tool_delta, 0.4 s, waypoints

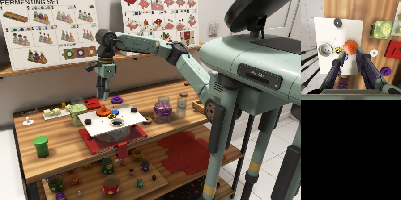R -191 446 950, -9 99 -6, -57 0 82, 31. Base. Camera 632, 1 44 90, 100 -3 0

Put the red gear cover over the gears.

R501500501500500500500 B497521500
